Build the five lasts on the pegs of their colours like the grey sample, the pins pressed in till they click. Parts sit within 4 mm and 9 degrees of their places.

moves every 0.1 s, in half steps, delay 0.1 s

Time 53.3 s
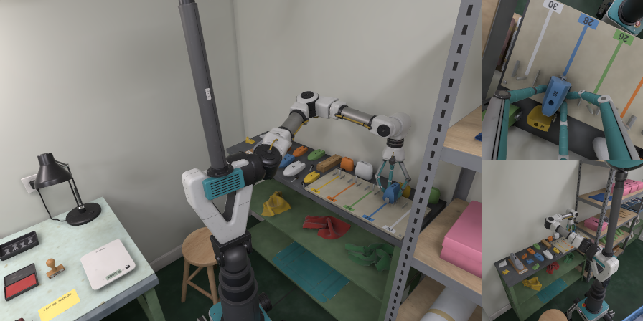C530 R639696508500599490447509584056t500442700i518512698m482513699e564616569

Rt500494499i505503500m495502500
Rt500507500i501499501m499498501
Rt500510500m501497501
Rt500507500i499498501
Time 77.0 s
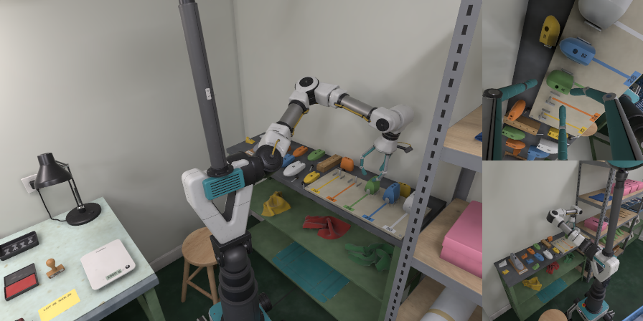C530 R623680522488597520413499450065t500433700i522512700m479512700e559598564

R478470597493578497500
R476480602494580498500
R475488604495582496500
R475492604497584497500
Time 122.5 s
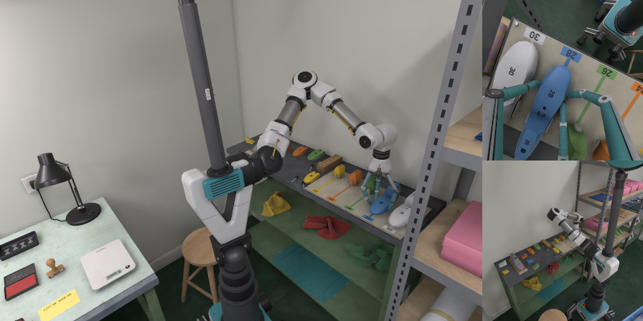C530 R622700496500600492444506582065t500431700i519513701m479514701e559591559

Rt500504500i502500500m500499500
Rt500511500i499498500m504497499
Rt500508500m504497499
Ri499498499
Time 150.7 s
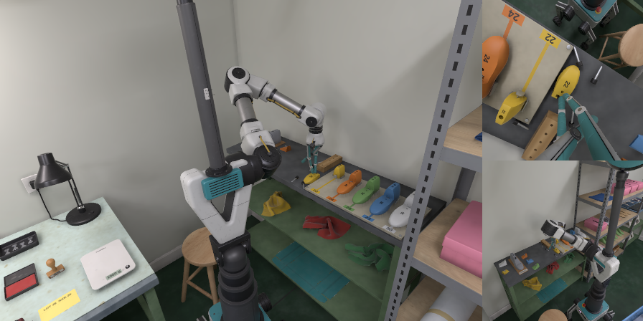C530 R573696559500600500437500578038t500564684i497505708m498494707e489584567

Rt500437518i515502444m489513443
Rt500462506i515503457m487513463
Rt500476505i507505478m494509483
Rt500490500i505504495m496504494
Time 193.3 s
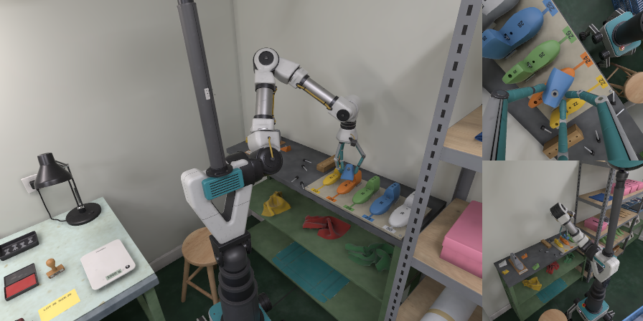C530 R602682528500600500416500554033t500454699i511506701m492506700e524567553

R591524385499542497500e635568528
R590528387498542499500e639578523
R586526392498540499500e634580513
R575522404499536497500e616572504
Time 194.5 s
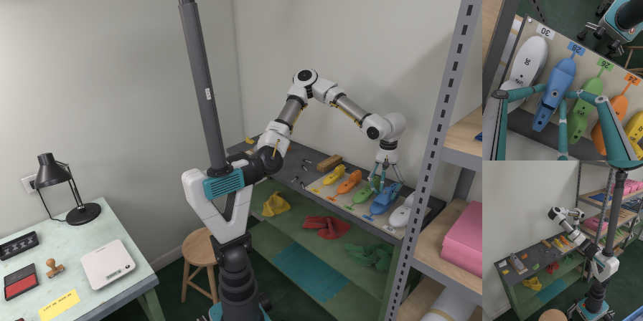C530 R627690498501600499442502581033t500454699i510506701m492506700e559590558

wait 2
R502500501499500504500
R507506505498500506500
R514512509496500509500
R517518513496500511500
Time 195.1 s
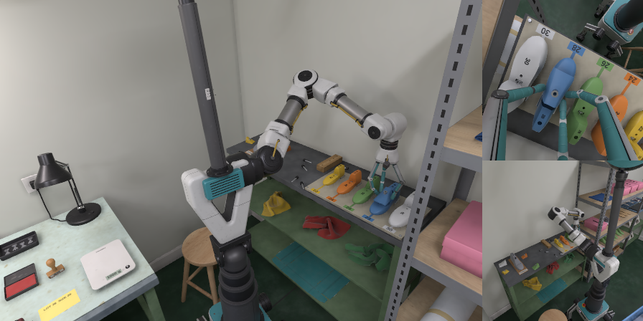C530 R628691500498600497442501582033t500454699i510506701m492506700e560591558

R515518512
R513514511498500506500
R509510505
hold
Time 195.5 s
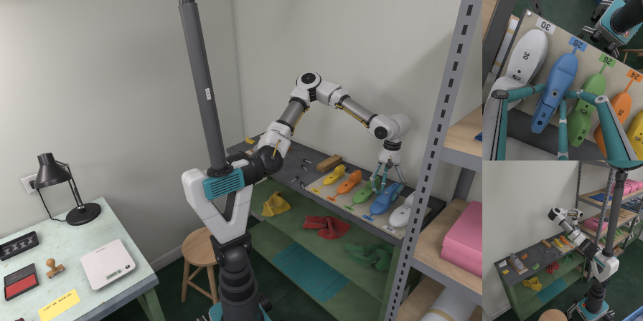C530 R629693501495600496442500581033t500454699i510506701m492506700e563593558

hold
R501500498
hold
hold
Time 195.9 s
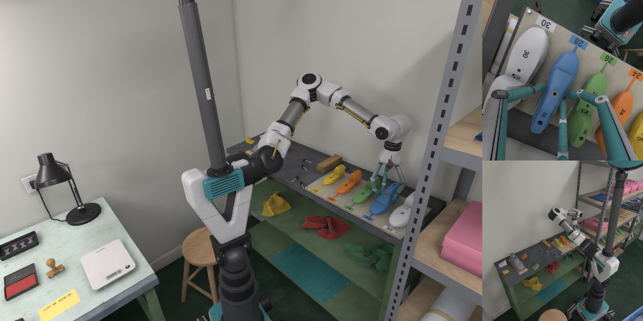C530 R630694502495600496442500582033t500453699i511506701m492506700e563593558

hold
Rt500494500i503502499m497502499
Rt500492500
R499498497t500491500
Rt500497500i504502500m496502500
Rt500502500i504502500m495502500
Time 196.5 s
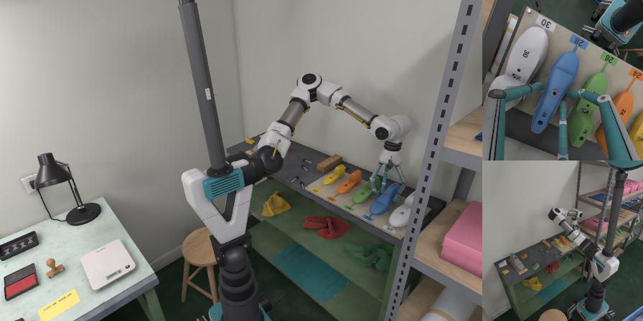C530 R630694502495600496442500581043t500445699i513508700m489507699e563593558

Ri504502500m495502500
Rt500503500i504502500m495502501
Rm496502501
hold
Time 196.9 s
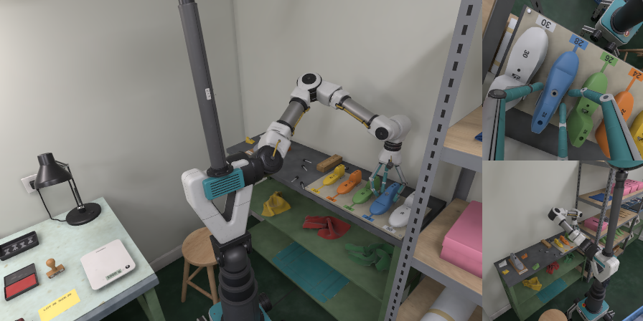C530 R630694502495600496442500581049t500448699i518511700m483510699e563593558

Ri500500499
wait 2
R499494497
R499488497
R499476497
R496464500500502500500
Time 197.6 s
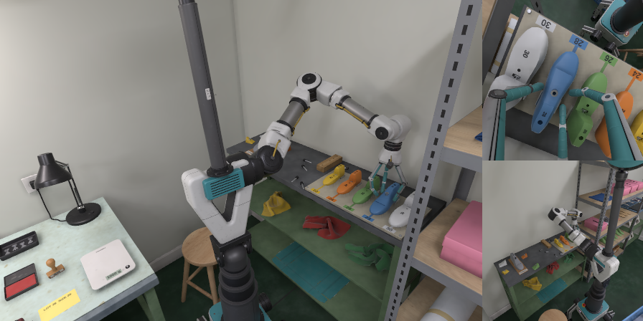C530 R630693502495600496442500581051t500449699i519511699m481511700e563593558

R486452508500506500500
R476444519502510501500
R456442537502516501500
R439446554502522501500
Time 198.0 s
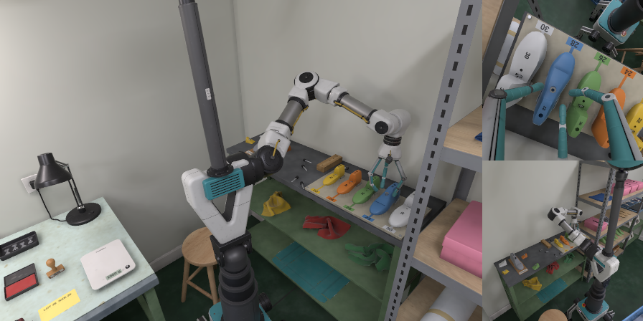C530 R627685504495600496446500584051t500449699i519511699m481511700e558591560

R417456571502530501500
R403466585500536500500
R393474596501542503500
R387480600501544503500
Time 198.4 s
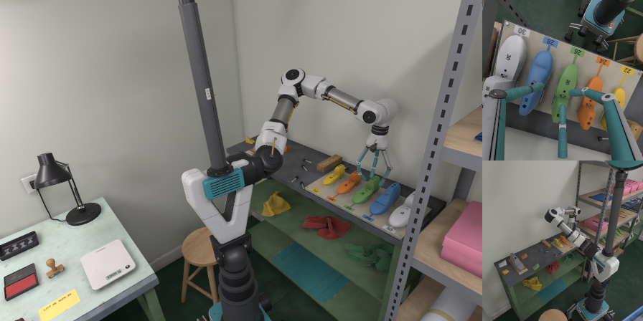C530 R613679517495600498461500592051t500449699i519511699m481511700e541590568

R384484601501544503500e366518549
R384488601501544503500
R384490601501544503500
R384494601501544503500
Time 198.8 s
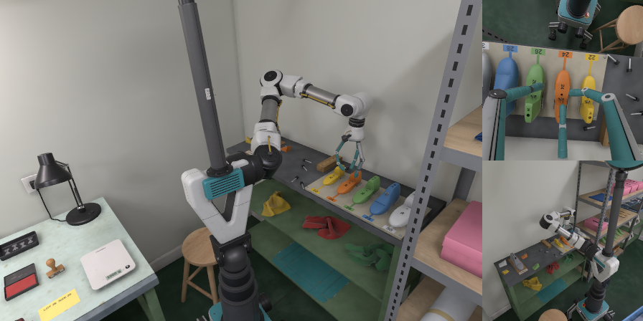C530 R598677531494600499481500598051t500449699i519511699m481511700e518593576

R386496602501544503500
R385496604503544503500
R385498604503544503500e360556507
R384498601503544503500
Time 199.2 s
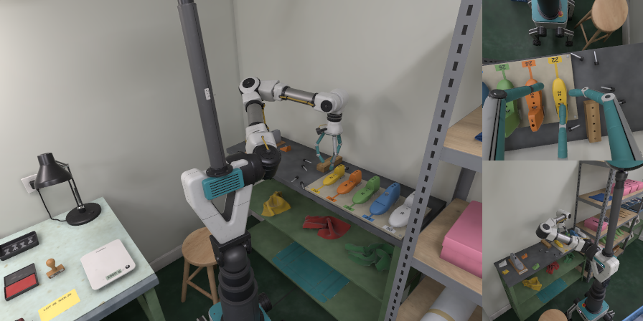C530 R578677550493600501508499600051t500449699i519511699m481511700e495602579

R384498601502544505500
R384498601502544505500e372562483
R384500601500544504500e375534463
R384504601500544504500e382528455
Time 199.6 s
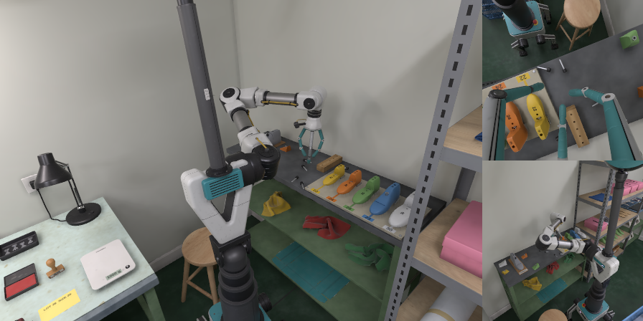C530 R562677565492600503528499596051t500449699i519511699m481511700e474611576

R384510601500544504500e389540455
R387518600502544505500e401560462
R389530599502544505500e413570465
R390540597502542505500
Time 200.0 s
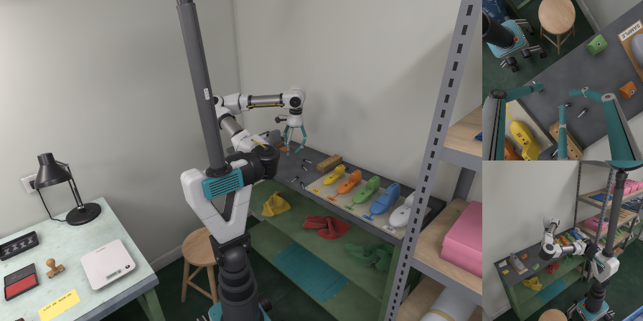C530 R542679583492600505552500585051t500449699i519511699m481511700e457618569

R393546594502542505500
R397550589500540504500
R410548579500534504500
R423542567500530504500
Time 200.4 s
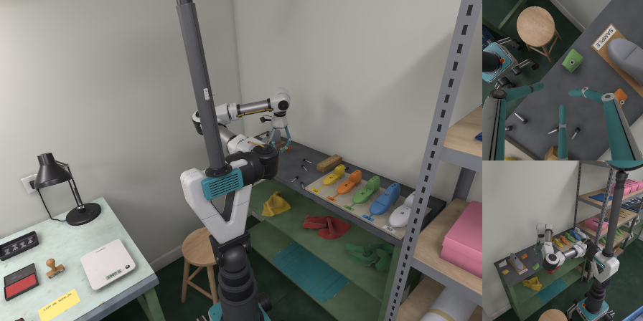C530 R528686596491599506568501574051t500449699i519511699m481511700e446629563

R441532548503522503500
R457520533503516503500
R476510519
R488504508502504501500
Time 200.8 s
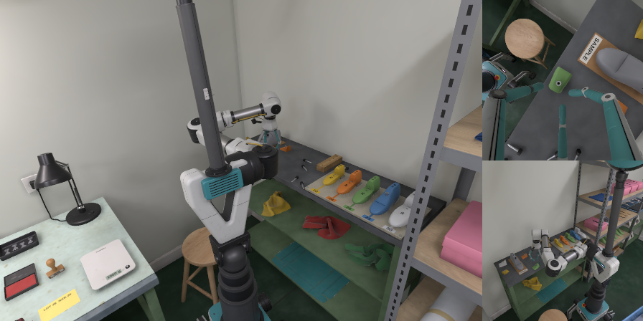C530 R519691604490599508576502565051t500449699i519511699m481511700e442634560

hold
R499498497
hold
hold
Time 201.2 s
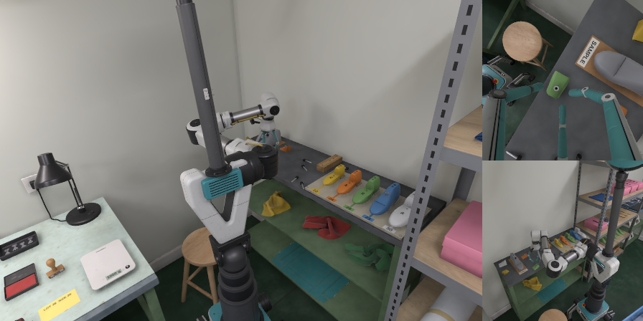C530 R518692605490599508577502564051t500449699i519511699m481511700e442634560

hold
Rt500502500i496498500m503498500
hold
hold
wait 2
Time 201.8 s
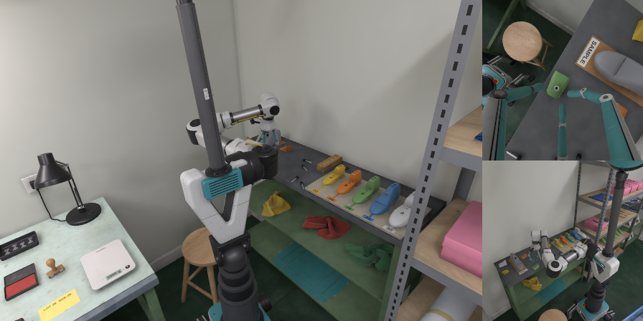C530 R518692605490599508577502564044t500450700i515509699m484509700e442634560

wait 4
R499502497
R499510497
R499524497
R499540497e499522502
R499548497
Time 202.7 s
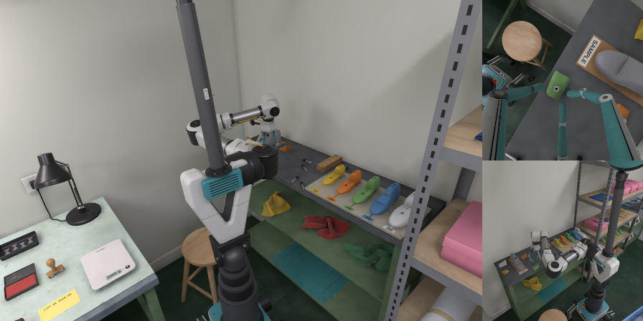C530 R518695605490599508577502564044t500450700i515509699m484509700e442636560

R500552496
R499540497
R500528496
R499514497
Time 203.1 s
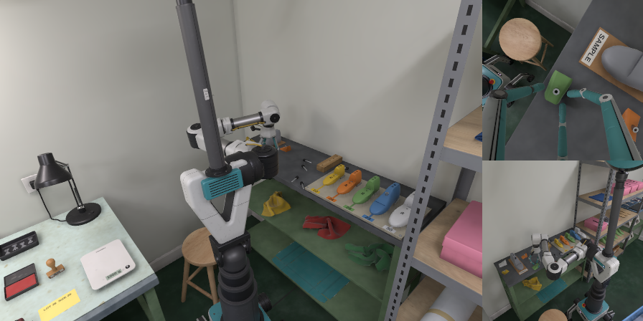C530 R518703605490599508577502564044t500450700i515509699m484509700e441640559

hold
hold
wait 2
Rt500507500i497498501m504498500
hold
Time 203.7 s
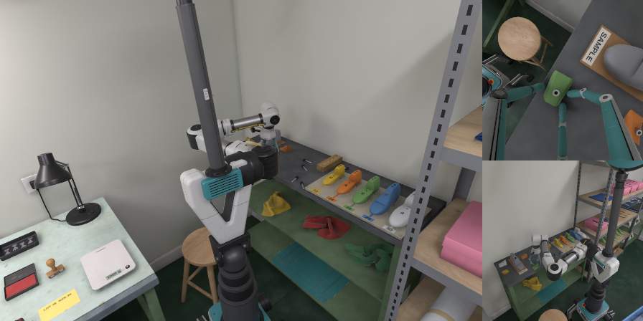C530 R518703605490599508577502564044t500451700i515509699m484509700e441641559

Rt500507500i497498501m504498500
Rt500504500i496497500m504498500
Rt500507500i495497499m504497500
Rt500507499i495496499
Rt500508499i494495498m504496499
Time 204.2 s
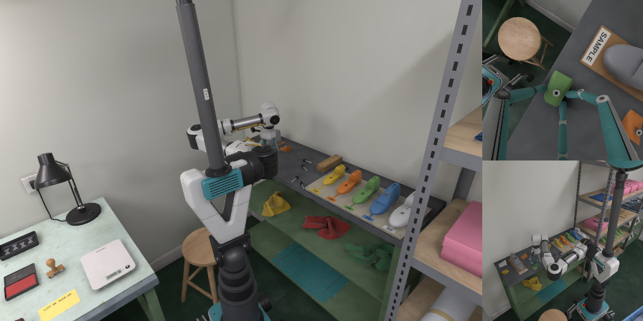C530 R518703605490599508577502564032t500458700i510507701m490507701e441641559

Rt500508499i494494498m505494498
Ri495493497m506493497
Ri495491497m505493497
hold
hold
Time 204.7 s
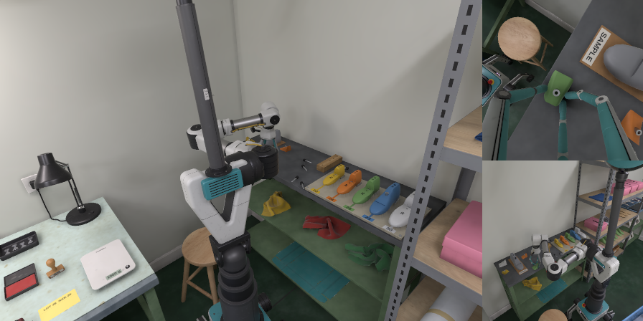C530 R518703605490599508577502564030t500457700i509506700m491506700e441641559

R505492491501496498500
R515484484501494498500
R528472472501488498500
R542460458499482497500
R561446442499472497500
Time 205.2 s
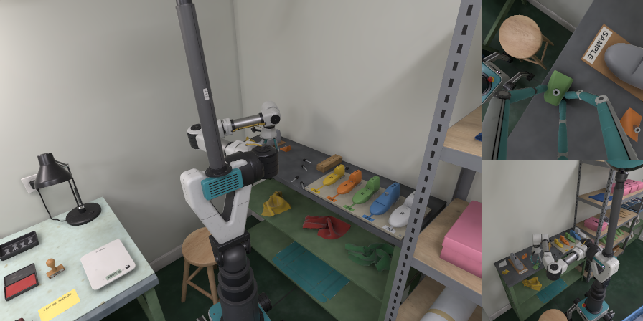C530 R520701603491599508574501567030t500457700i509506700m491506700e442639561

R574438430499466497500
R587432418499460497500e559420542
R594434410499458497500e569392537
R598442405499454497500e576394537
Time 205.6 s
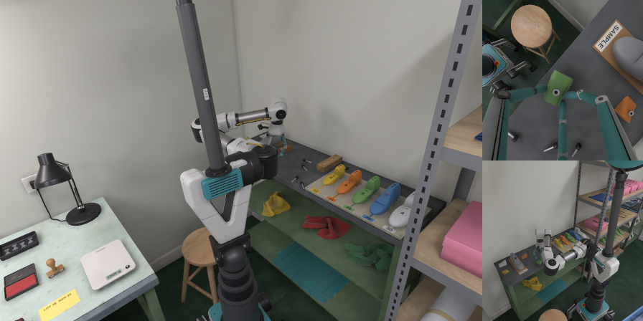C530 R532692593491599506561500579030t500457700i509506700m491506700e450628567

R602452402497452497500e588408538
R605468399496452499500
R608478398497450497500
R611486395496450499500
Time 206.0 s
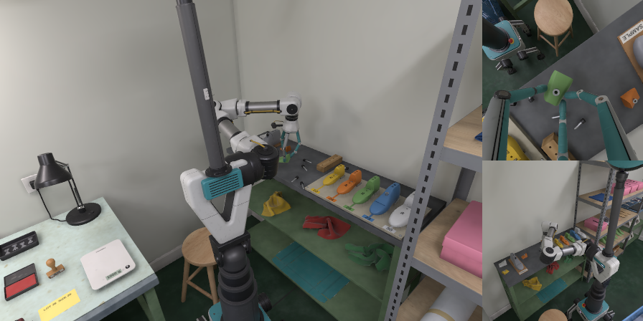C530 R548685578491599504539500592030t500457700i509506700m491506700e465614573

R611492395497448497500
R611494395496448499500e628446529
R611496395498448499500e633442521
R612496393498448499500
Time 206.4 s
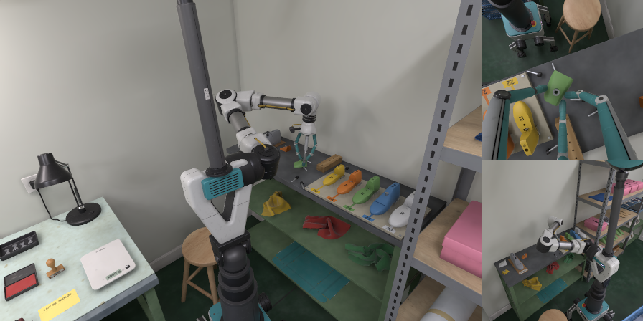C530 R566684562491600500513501599030t500457700i509506700m491506700e484605578

R610500392498448499500
R610500392498448499500
R609504394497450501500
R611508395497450501500
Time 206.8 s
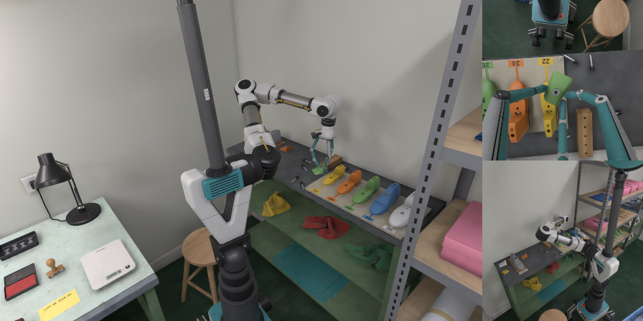C530 R583684545491600497485501599030t500457700i509506700m491506700e507597578

R611512395497450501500
R608514398497450501500e642478469
R602514400497452501500
R591512413497458501500
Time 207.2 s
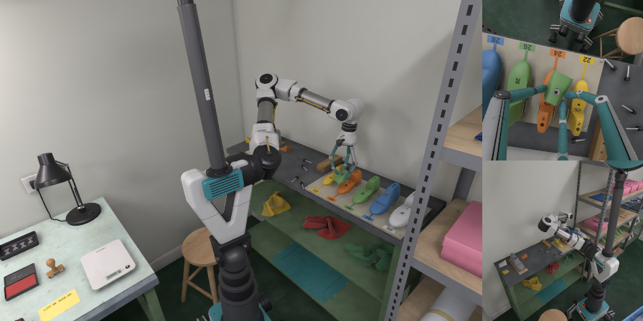C530 R603687528491599493457502590030t500457700i509506700m491506700e530593574

R576510424498464499500
R558506443498472499500
R539502459500480500500
R523500474
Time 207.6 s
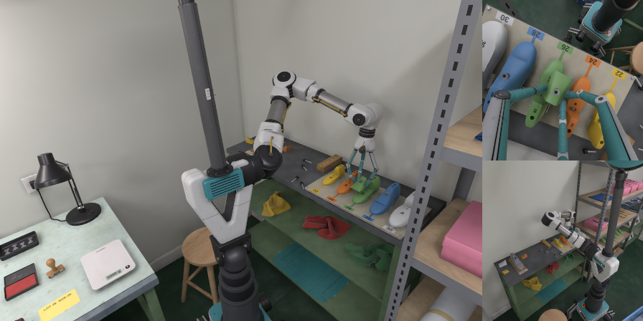C530 R613688518491599491443502582030t500457700i509506700m491506700e542593569

hold
hold
hold
hold
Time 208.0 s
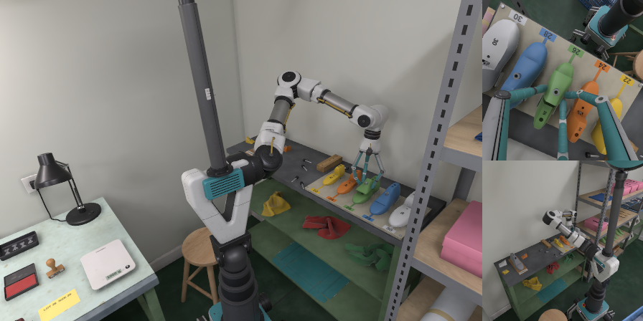C530 R615689516491599491440502580030t500457700i509506700m491506700e544593568

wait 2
R500502500
R503508503497502501500
R508518507497504503500
R512524509495506502500
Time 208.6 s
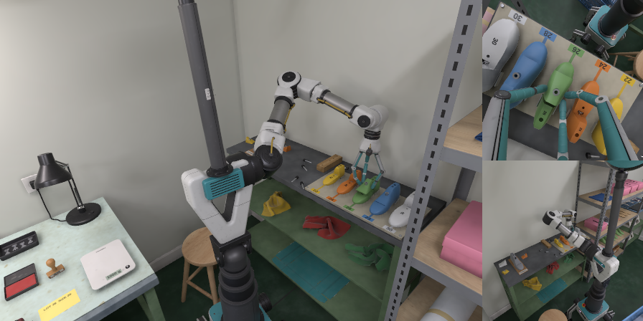C530 R615690517491599490441502581030t500457700i509506700m491506700e545593569

R514524509
R512518507497504501500
R507512505
R504508501
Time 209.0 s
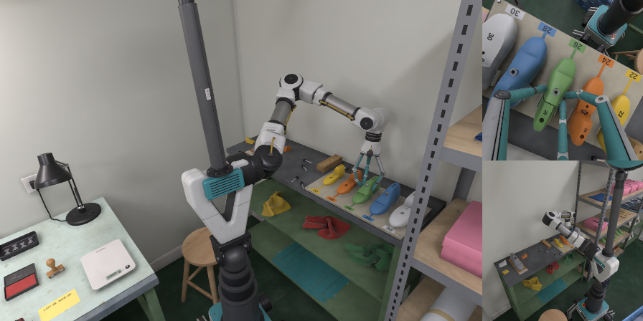C530 R617694519489599489443503582030t500457700i509506700m491506700e547596569

hold
hold
hold
Rt500493500i503502499m497502499
Rt500492500
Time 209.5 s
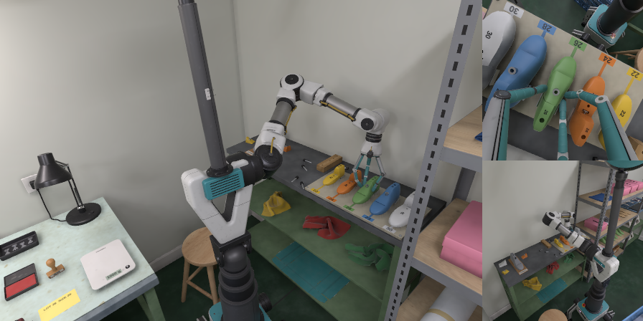C530 R617694519489599489443503582033t500454700i510506699m491506699e547596569

Rt500492500
Rt500497500i504503500m496502500
Rt500502500i505503500m495503501
Rt500504500i505503500m494503501
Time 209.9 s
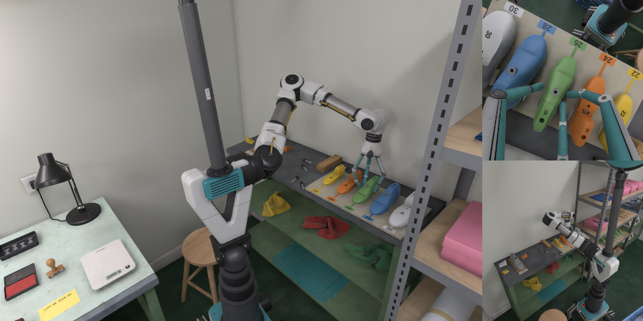C530 R617694519490599489443503582043t500450700i515509699m486509699e547596569

Ri504502501m495503501
hold
hold
R499494497i501500500m499500500
R499488497
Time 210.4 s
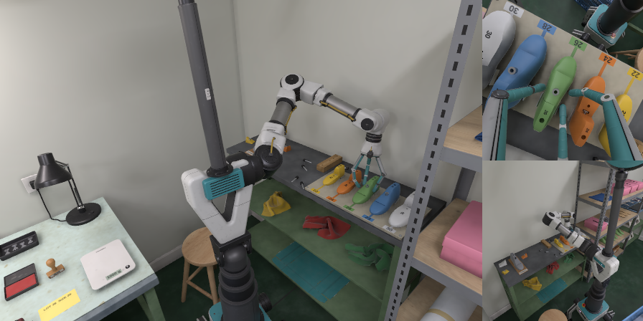C530 R617694519490599489443503582048t500453700i519511700m481511700e547596569

R499476497
R498464499
R492452510500506500500
R485444522501510498500
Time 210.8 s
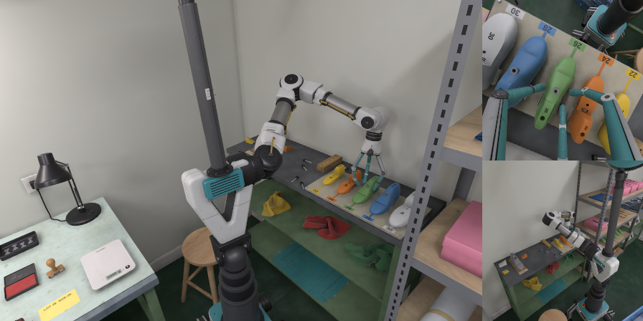C530 R617691519490599489443503582048t500453700i519511700m481511700e545595570

R473444543501518498500
R463446563501526496500
R449456588501536496500
R440464606501542496500
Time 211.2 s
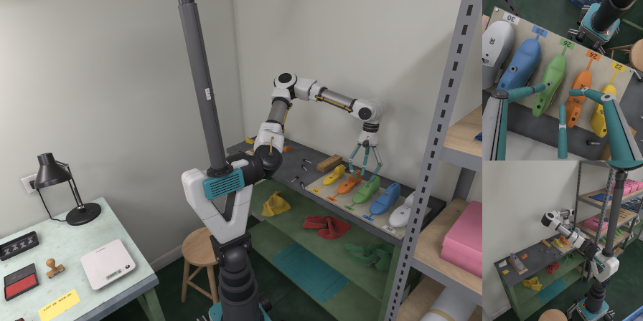C530 R613683526490599490451504587048t500453700i519511700m481511700e536595573

R433472620501546496500
R431478626501550496500e404526532
R427484629503552497500
R427488629503552497500
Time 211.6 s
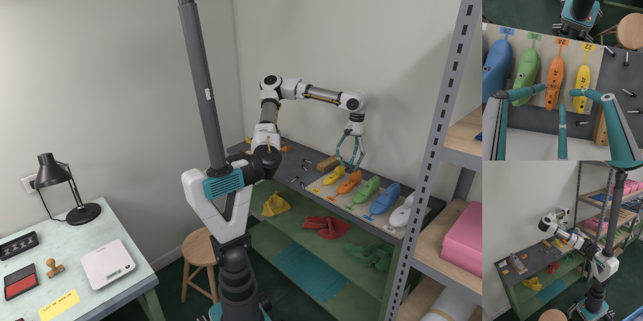C530 R602678548491599493478505597048t500453700i519511700m481511700e520598578

R427492630503552497500
R427494630503552499500
R427496630504552500500
R427496630504552500500
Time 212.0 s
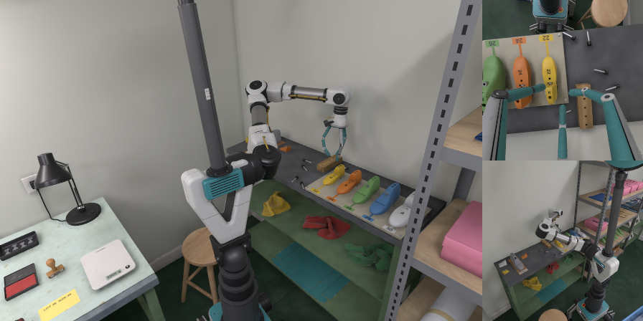C530 R592678566491600496502504600048t500453700i519511700m481511700e505605582

R427498629504552500500
R427498630504552500500e436542506
R427500630504552501500e442532501
R427504629504552501500e450504492
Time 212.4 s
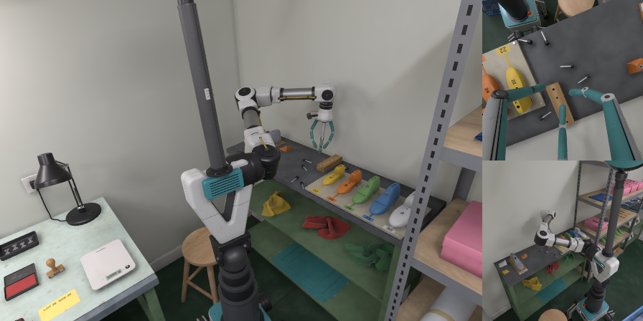C530 R580677590491600501533502594048t500453700i519511700m481511700e493612583

R428510627504552501500e452502490
R428516627504552501500
R429526625504552501500
R430538623504550501500
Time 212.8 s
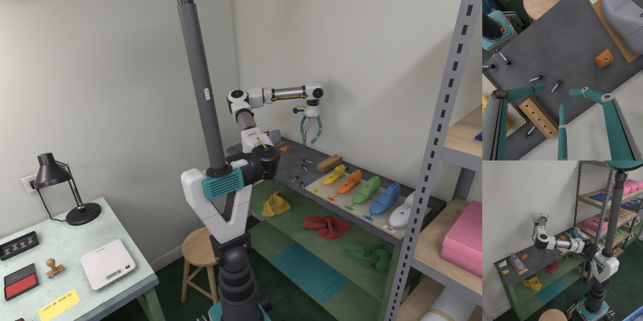C530 R570679608491600503555502584048t500453700i519511700m481511700e485613581

R433548620504548501500
R436552611503546503500
R444550596503540503500
R454544581503534503500
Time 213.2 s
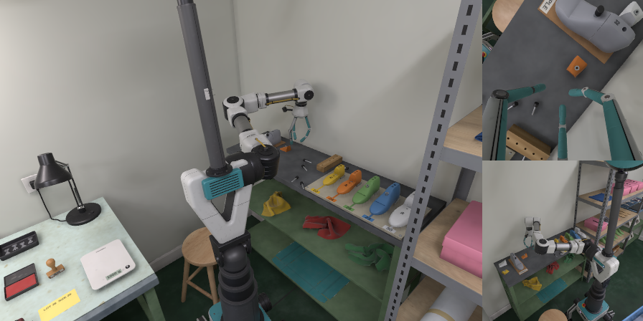C530 R560687627492599506574502567048t500453700i519511700m481511700e481621582

R466532560504526501500
R476522540504518501500
R485510522
hold
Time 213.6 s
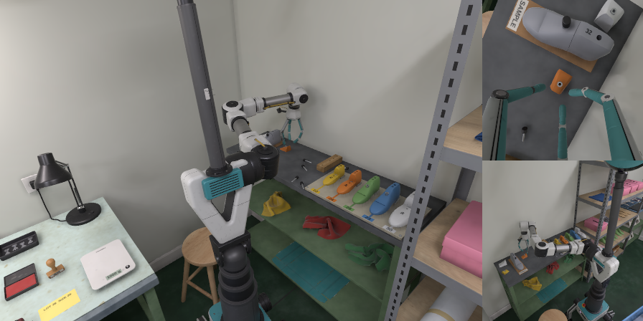C530 R554693637492599508583502556048t500453700i519511700m481511700e480625582

hold
R499498497
hold
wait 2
Ri496498500m504498500
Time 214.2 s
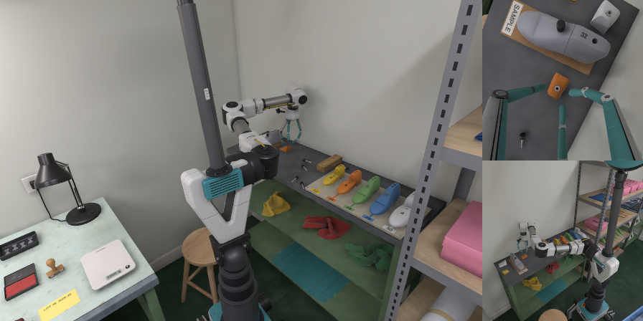C530 R554693638492599509583502555048t500453700i519511700m481511700e480625582

hold
hold
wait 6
R499502497
R499508497
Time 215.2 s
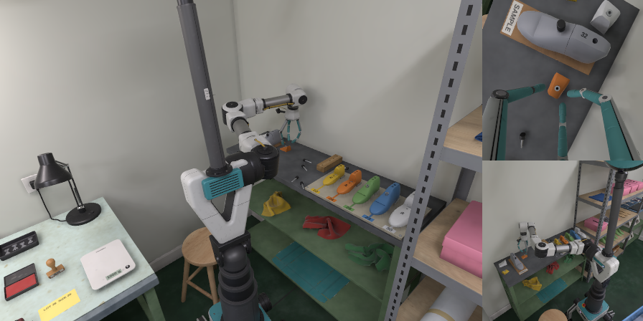C530 R554693638492599509583502555042t500453700i515509700m485509700e480625582

R499522497500502500500
R499534497
R497544497
R497544497
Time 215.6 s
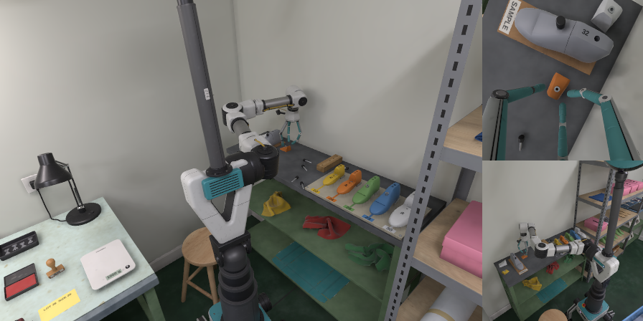C530 R554698638492599509584502555042t500453700i515509700m485509700e480628583

R499534497
R499522497
R499510497
hold
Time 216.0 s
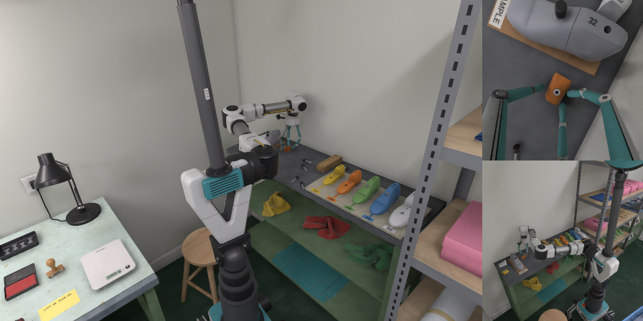C530 R554703638492599509584502555042t500453700i515509700m485509700e479630583

R499500497
hold
hold
hold
Rt500508500i497498500m503498501
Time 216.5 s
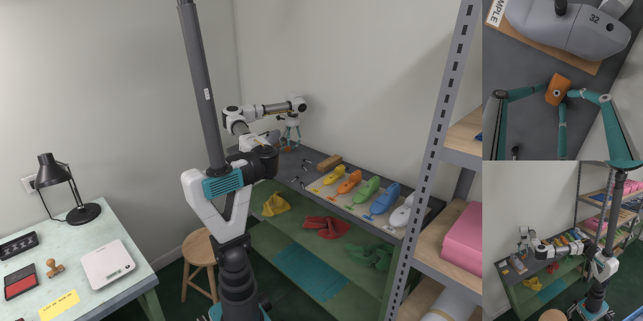C530 R554703638492599509584502555042t500453700i515509700m485509700e479631583

hold
Rt500507500i496498500m504498500
Rt500503500i496498500m505497499
Rt500505499m505496499
